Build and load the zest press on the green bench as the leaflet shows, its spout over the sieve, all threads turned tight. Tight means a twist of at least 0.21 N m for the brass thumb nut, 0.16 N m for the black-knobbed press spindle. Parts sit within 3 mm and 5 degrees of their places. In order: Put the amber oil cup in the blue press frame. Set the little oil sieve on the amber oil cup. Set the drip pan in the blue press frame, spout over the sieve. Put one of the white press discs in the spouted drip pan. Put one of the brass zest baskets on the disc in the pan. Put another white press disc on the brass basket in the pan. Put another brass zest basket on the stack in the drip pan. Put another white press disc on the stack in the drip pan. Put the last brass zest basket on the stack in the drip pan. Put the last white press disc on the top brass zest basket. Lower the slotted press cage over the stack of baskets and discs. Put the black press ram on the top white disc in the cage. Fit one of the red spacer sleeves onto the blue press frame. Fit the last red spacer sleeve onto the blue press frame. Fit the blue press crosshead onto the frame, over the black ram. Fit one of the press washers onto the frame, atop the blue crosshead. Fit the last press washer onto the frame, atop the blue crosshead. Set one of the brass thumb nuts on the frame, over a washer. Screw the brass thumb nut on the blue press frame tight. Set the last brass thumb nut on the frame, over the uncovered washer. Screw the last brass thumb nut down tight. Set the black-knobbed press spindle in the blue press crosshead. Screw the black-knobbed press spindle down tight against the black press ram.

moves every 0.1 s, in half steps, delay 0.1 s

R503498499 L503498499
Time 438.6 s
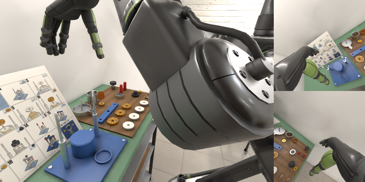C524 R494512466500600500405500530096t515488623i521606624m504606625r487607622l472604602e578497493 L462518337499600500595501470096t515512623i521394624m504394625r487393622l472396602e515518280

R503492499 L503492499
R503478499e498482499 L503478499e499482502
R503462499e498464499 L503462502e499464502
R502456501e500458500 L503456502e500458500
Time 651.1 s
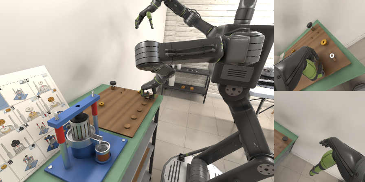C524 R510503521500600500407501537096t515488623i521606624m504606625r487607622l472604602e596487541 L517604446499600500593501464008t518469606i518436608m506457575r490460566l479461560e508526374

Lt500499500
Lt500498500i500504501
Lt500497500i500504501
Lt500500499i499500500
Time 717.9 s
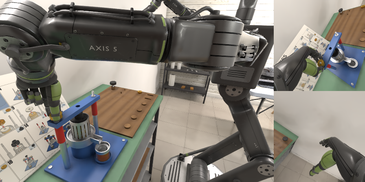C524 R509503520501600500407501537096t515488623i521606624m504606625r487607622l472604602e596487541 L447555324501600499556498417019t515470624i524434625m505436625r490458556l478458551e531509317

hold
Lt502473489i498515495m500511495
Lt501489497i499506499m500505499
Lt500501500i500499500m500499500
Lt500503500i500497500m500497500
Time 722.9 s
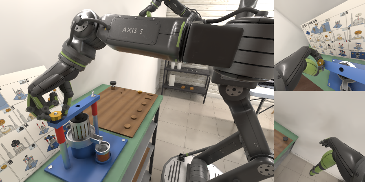C524 R510503520500600500407500537096t515488623i521606624m504606625r487607622l472604602e596487541 L448555325501600499595499530019t519468624i524433625m506434625r490459558l479460552e543511306

L502494504500502500500t498468485r500499499l500499499
hold
hold
L503496502500522500500t497468485r499499499
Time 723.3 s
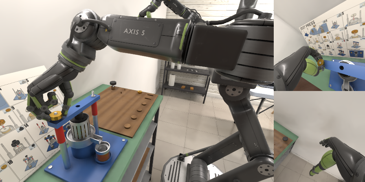C524 R509503520500600500407501536096t515488623i521606624m504606625r487607622l472604602e596487541 L448555325501600499596499529019t519468624i524433625m506434625r490458557l478459551e543510306

L502496501500544500500
L502494501503552499500
L502494501503548499500
L501494503502530501500
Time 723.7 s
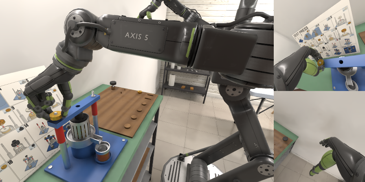C524 R510503520500600500407500537096t515488623i521606624m504606625r487607622l472604602e596487541 L448555325502600499600498496020t519468624i523433625m506434625r489458556l478459551e545512305

L502494504499512502500
Lt495467485m500513495r500499500
hold
L502494504500504500500
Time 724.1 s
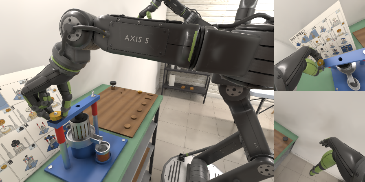C524 R509503520500600500407500536096t515488623i521606624m504606625r487607622l472604602e596487541 L448555325501600499600499491019t519469624i523433625m506435625r490457556l478459551e545512305

L502496501500518500500t494467485
L502496501500530500500
L502494501500528500500e491490507
L502494501500518500500t492467485
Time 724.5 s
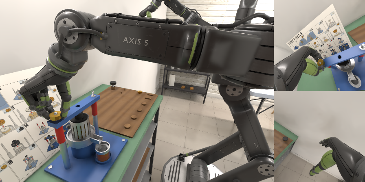C524 R510503520500600500407500537096t515488623i521606624m504606625r487607622l472604602e596487541 L448555325501600499597498476020t520469624i523433625m505435625r490457556l478459551e544511305

L501494503500510500500
L502496504
hold
Lt502469486i498519494m500511495
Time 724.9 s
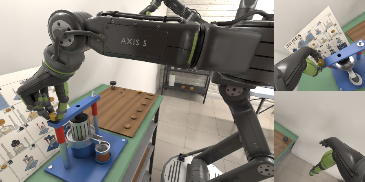C524 R509503520500600500407501536096t515488623i521606624m504606625r487607622l472604602e596487541 L448555324501600499596499472018t510468624i524433625m506436624r490457556l478459551e544511306

Lt502476491i498514496m500508497
Lt500491498i499505499m500503499
Lt500501500i500499500m500499500
Lt500503500i500497500m500497500
Lt500504500i500495500m500495500
Lt502512500i500490500m500489500r500502503l500500503
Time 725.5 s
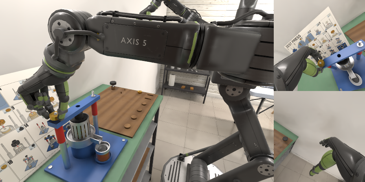C524 R510503520500600500407501537096t515488623i521606624m504606625r487607622l472604602e596487541 L448555325501600499596499472026t510472624i524430626m505433625r490457556l478459551e544511306

Lt504512500i500495500m501490500r500501503l500501503
Lt504507500i500499500m501496500r500502507l501502506
Lt502501500r500500504
Lr500500504l500500503
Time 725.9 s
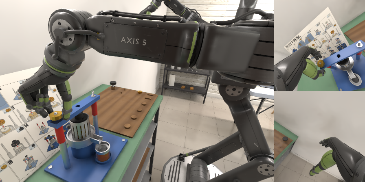C524 R510503520500600500407501537096t515488623i521606624m504606625r487607622l472604602e596487541 L448555325501600499596498472042t514482624i524425626m506424625r490459562l478460556e544511306

Lt501499500r500500502l500500502
Lr500500502
hold
Lr500501501l501500501
hold
L503496502500498500500r500501501
L503496502500484500500
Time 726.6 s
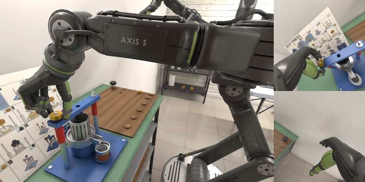C524 R510503520500600500407501537096t515488623i521606624m504606625r487607622l472604602e596487541 L448555325501600499596498472040t515481624i523426626m506425625r490460565l479461559e544511306

L503496502500466500500
L505498503499444502500
L504498505499426502500
L502496504499416502500
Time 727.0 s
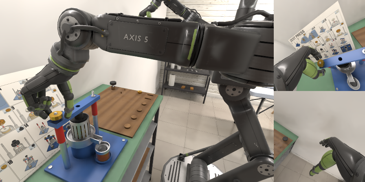C524 R510503520500600500407501537096t515488623i521606624m504606625r487607622l472604602e596487541 L448555325502600499600499503040t515481624i524426626m506425625r490460566l479461559e545511305

L502496504497414501500
L501496505497412501500e458470536
L501496505497416501500
L503494502497444501500
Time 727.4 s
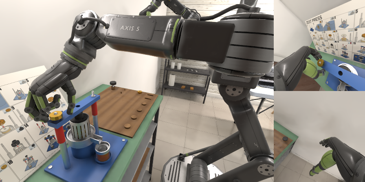C524 R510503520500600500407501537096t515488623i521606624m504606625r487607622l472604602e596487541 L448555326501600499583499556040t515481624i524426626m506425625r490460566l479461559e539508309

hold
L504498500500496500500
hold
hold
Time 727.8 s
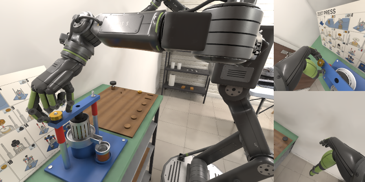C524 R510503520500600500407500537096t515488623i521606624m504606625r487607622l472604602e596487541 L448555326501600499566500575040t515481624i524426626m506425625r490460566l479461559e535505313

Lt500496500i500505500m500504500
Lt500495500i500506500
Li500506500m500504500
Lt500496500m500504501
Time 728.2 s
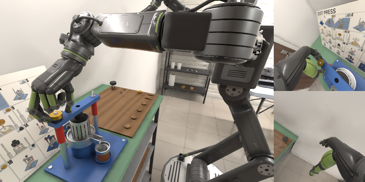C524 R510503520500600500407501537096t515488623i521606624m504606625r487607622l472604602e596487541 L448555326501600499566500575034t515478624i524429626m506428625r490460566l479461559e535505313

Lt500496500i500501499m500504500
Lt500496500m500499500
Lt500496500m500499500
L503496502t500496500i500499500m500499500
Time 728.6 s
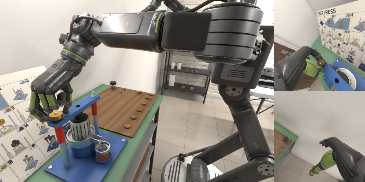C524 R509503520500600500407501537096t515488623i521606624m504606625r487607622l472604602e596487541 L448555326501600499566500575028t515473624i524430625m507430625r490460566l479461559e535505313

Lt500496500
Lt500496500
Lt500496500
Lt500491497i499505499m500506498r500500499l500500499
Lt501483494i499509498m499510497r500500497l500500497
Lt502481493i499510498m499511496
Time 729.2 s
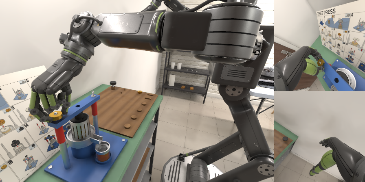C524 R510503520500600500407500537096t515488623i521606624m504606625r487607622l472604602e596487541 L448555326501600499566500575024t515469625i524430625m507430625r490460566l479461559e535505313

Lt502478492i499511498m499512496r500500497
Lt502478491i499510497r500500497l501499498
L504496500500504500500t502476491i498511497m500513496l501499498
L503496499500524500500t502475490i498512496r500500497l501499498
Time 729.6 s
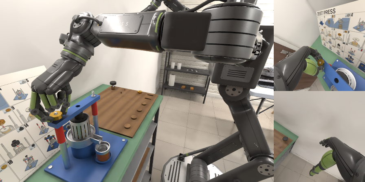C524 R509503520500600500407501537096t515488623i521606624m504606625r487607622l472604602e596487541 L448555326501600499567500574021t516467624i524432625m506431625r490460561l479460555e535505313

L503496499501548498500i498512497m500513495r500499497l500500498
L503496499503562499500t501472489i499513497m500513495l500500498
L503496499502562501500t499469486i499515496m500514494r500499498l500500498
L502496501501542503500t496468485i499517495r500499498l500499498
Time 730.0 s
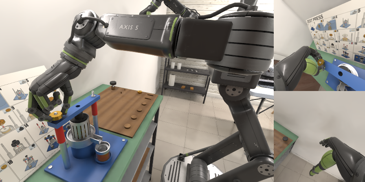C524 R510503520500600500407500536096t515488623i521606624m504606625r487607622l472604602e596487541 L448555325502600499591499542019t523467624i523431625m505435624r490459558l479459553e542509307

Lt493468485
L499496506500504500500r500499499
Lm500510496r500499499
L499496506500504500500
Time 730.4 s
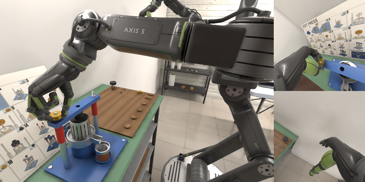C524 R510503520500600500407500536096t515488623i521606624m504606625r487607622l472604602e596487541 L448555325502600499593499536019t518467624i524431625m505436624r490458556l478459551e543510307

L499496506502522501500
L500496504502540501500
L499496506502550501500
L498494508500550500500t496468485i498519494r499499499
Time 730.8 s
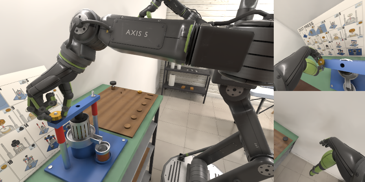C524 R510503520500600500407500536096t515488623i521606624m504606625r487607622l472604602e596487541 L448555324501600499598499518018t519467624i523430625m505437624r490458556l478459551e544511306

L499494509500534500500
L499494509502516501500t493468485m501507497
hold
hold
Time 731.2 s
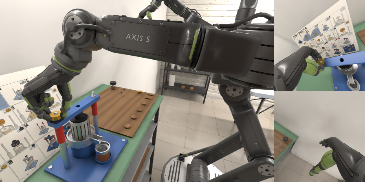C524 R510503520500600500407500536096t515488623i521606624m504606625r487607622l472604602e596487541 L448555324501600499600499499018t519467624i523430625m505438624r490457556l478458551e545512305

L500494512500516500500
L499494513500528500500t492468485
L501494514502522501500
L501494514
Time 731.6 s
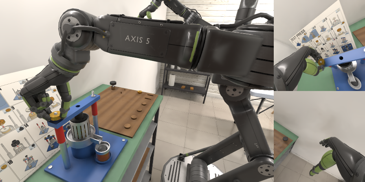C524 R510503520500600500407500536096t515488623i521606624m504606625r487607622l472604602e596487541 L448555324501600499599499488018t519467624i522430625m505438624r490457556l478458551e545512305

Lt491468484
hold
Lt497476490i500515496m501505498
Lt497491497i500505499m500502499
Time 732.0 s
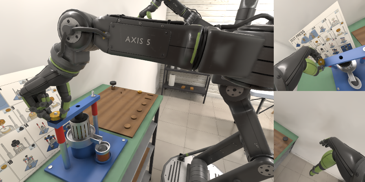C524 R510503520500600500407500536096t515488623i521606624m504606625r487607622l472604602e596487541 L448555324501600499599499488019t518468624i522430625m505438624r490457556l478458551e545512305

Lt501501500i500499500m500499500
Lt500503500i500497500m500496500
L502494513501504498500t500504500i500495500m500494500
L503496511t499511499i500492500m501489500r500502504l500501502
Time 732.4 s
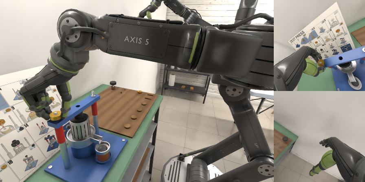C524 R509503520501600500407501537096t515488623i521606624m504606625r487607622l472604602e596487541 L447555325500600499599499486026t518472625i522428625m505434624r490457556l478458551e545512305

Lt497512499i501497500m501490500r500501504l501502505
Lt497508500i501501500m501495501r500502507l500501504
Lt498501500i501503500
Lr500500503l500500502
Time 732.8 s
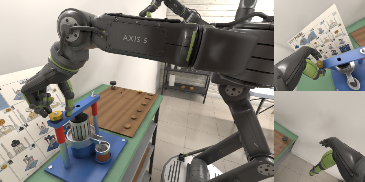C524 R510503520500600500407500537096t515488623i521606624m504606625r487607622l472604602e596487541 L448555326501600499599499485042t516483624i523425625m506425625r490460562l478460556e545512305

Lr500500502
L503496502r500500502
Lr500500502l501500502
L503492502t499505500i500495500m500495500r500500502
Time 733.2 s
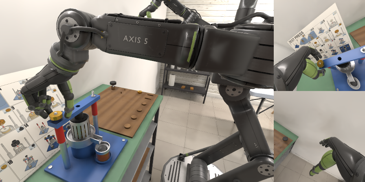C524 R510503520500600500407500536096t515488623i521606624m504606625r487607622l472604602e596487541 L448555326501600499599498485040t516481624i524425625m506426625r490460565l478460557e545512305

L503470502
L505446508l500501501e494480506
L515430530
L526430557500498500500
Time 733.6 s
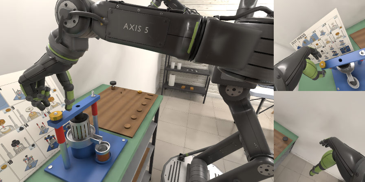C524 R509503520500600500407500537096t515488623i521606624m504606625r487607622l472604602e596487541 L449545328501600499599499485050t515486624i524421625m506421625r490460566l478461559e545509305

L536466581498496499500
L540502593500496500500
L544524598500496500500
L543532597500496500500
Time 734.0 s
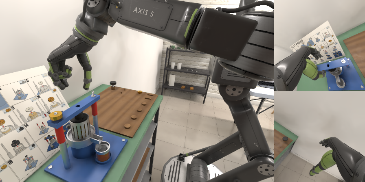C524 R510503520500600500407501537096t515488623i521606624m504606625r487607622l472604602e596487541 L457544347501600499599499489050t515486624i524421625m506421625r490460566l478461559e545509305

L543532597500496500500
L543532597500496500500e478484517
L544532598500496500500
L543530597502496501500
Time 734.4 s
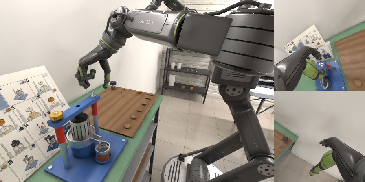C524 R510503520501600500407501537096t515488623i521606624m504606625r487607622l472604602e596487541 L465551368500600498600499492050t515486624i524421625m506421625r490460566l478461559e540506309

L544534598503496499500
L543532597501496498500
L543532597500496500500e448474557
L543532597500494500500e445474565
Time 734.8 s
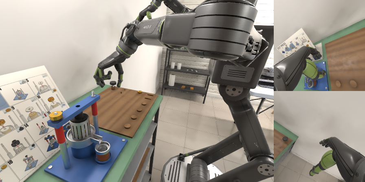C524 R510503520500600500407501537096t515488623i521606624m504606625r487607622l472604602e596487541 L474559389501600499600499495050t515486624i524421625m506421625r490460566l478461559e530502319

L544532598e444482576
L543532597502496501500e445490581
L544532595502496501500e448492592
L543532597500496500500e450496601
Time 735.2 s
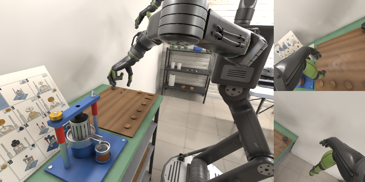C524 R510503520500600500407500537096t515488623i521606624m504606625r487607622l472604602e596487541 L483566411500600499600500498050t515486624i524421625m506421625r490460566l478461559e518499336

L543532597500496500500e456504606
L543532597502496501500e464510609
L544532595502496501500e472514611
L544532595500496500500e480520613
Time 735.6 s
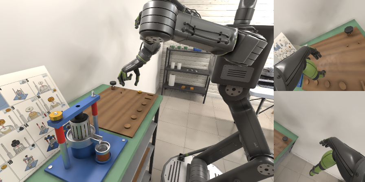C524 R510503520500600500407501537096t515488623i521606624m504606625r487607622l472604602e596487541 L492574432500600499600500501050t515486624i524421625m506421625r490460566l478461559e510501360

L542532594500496500500e488526614
L542532594502496501500e498526610
L542532594502496501500e506532608
L541534592500496500500e514532606
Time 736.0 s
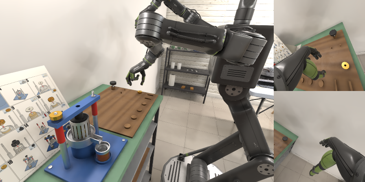C524 R510503521500600500407501537096t515488623i521606624m504606625r487607622l472604602e596487541 L499581451500600499600500504050t515486624i524421625m506421625r490460566l478461559e509505379

L535542574500496500500
L526550555
L513544529
L505532508
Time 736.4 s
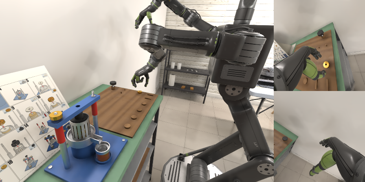C524 R510503521500600500407501537096t515488623i521606624m504606625r487607622l472604602e596487541 L506592467500600499600500506050t515486624i524421625m506421625r490460566l478461559e513515400

L501516498
hold
hold
hold
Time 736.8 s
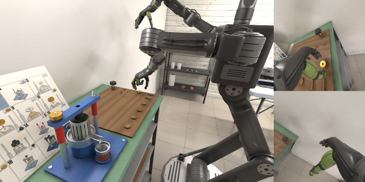C524 R510503520500600500407500537096t515488623i521606624m504606625r487607622l472604602e596487541 L506594467500600499600500506050t515486624i524421625m506421625r490460566l478461559e513516400

hold
hold
L500498493
hold
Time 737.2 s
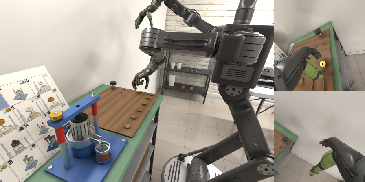C524 R510503521500600500407500537096t515488623i521606624m504606625r487607622l472604602e596487541 L506594467500600499600500506050t515486624i524421625m506421625r490460566l478461559e513516400

hold
hold
L499512497t500495500i500505500m500505500
L499526497502498501500
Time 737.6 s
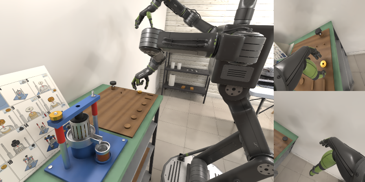C524 R510503521500600500407500537096t515488623i521606624m504606625r487607622l472604602e596487541 L506595466500600499600500506048t515485624i524422625m506422625r490460566l478461559e513517400

L499530497t500495500i500505500m500505500
L499524497t500496500i500505500m500505500
L499512497t500497500i500505500m500505500
Lt500497500i500505500m500505500
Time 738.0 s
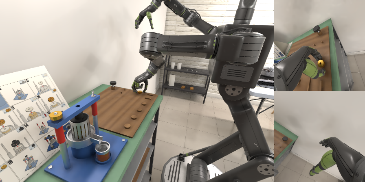C524 R510503521500600500407501537096t515488623i521606624m504606625r487607622l472604602e596487541 L505600466500600500600500507036t515479624i524429625m506429625r490460566l478461559e513521400

Lt500497500i500505500m500505500
Lt500497500i500505500m500505500
Lt500497500i500505500m500505500
Lt500497500i500505500m500505500
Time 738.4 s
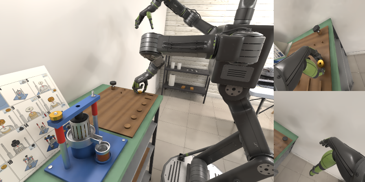C524 R510503521500600500407500537096t515488623i521606624m504606625r487607622l472604602e596487541 L505601466500600500600500507027t515477624i524434625m506434625r490460566l478461559e513521400

Lt500496500i500505500m500505500
Lt500499500i500501500m500501500
Lt501492498i499504498m500503498r500500499l501500499
Lt501483495i499507497m500507496r500500497l501500497
Lt502478494i498510497m500510496
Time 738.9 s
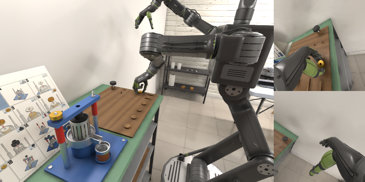C524 R510503521500600500407501537096t515488623i521606624m504606625r487607622l472604602e596487541 L505600466500600500600500507024t515476624i524437626m506437626r490460566l478461559e513521400

Lt501483496i499508498m500508497r500500497l501499497
L501494498t501487497i499506498m500507497r500500497l501499497e501492503
L500474496t501488497e498476496
L496452486500498500500m499507497r500500497l500500498
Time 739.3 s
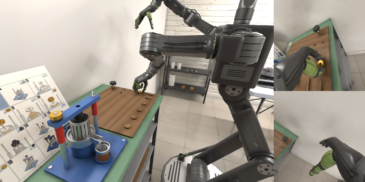C524 R510503521500600500407501537096t515488623i521606624m504606625r487607622l472604602e596487541 L505600466500600500600500507021t515474624i524438625m507437625r490460562l479460555e513519400

L485440459500488500500t501487497l500500498
L472440430500480500500r500499497l500500498
L465446414500476500500t501486496i499507498r500499497l500499498
L462452408500476500500t501484496i499508498m500508497e486468425
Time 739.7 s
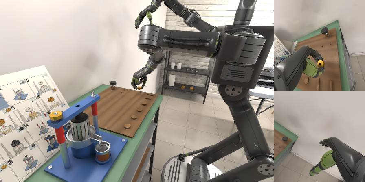C524 R510503521500600500407500537096t515488623i521606624m504606625r487607622l472604602e596487541 L501588456499600500599501517022t515474624i524438625m506437625r490459558l479460552e510511388

L463454409500476500500t502481495m500509497r500499498l500499499e492464423
L463454409500474500500t502481494i498509497m500510496l500499499e497468426
L465456410498474499500t501484496i498508498m500508497r500499499e501476424
L463452409498474499500t501487497i498507498r500498499e505476424
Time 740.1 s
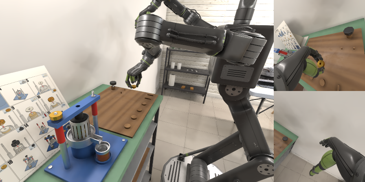C524 R510503520500600500407501536096t515488623i521606624m504606625r487607622l472604602e596487541 L494580439500600501594500533021t515473624i524438625m506437625r490458556l478459551e509506375

L463454409498474499500t501488497i499506498m500507497e509478422
L462454410500476500500e513480427
L463454409500476500500t501485496i499507498m499508497e518480427
L463454409500474500500t502483495i499508497m499509496
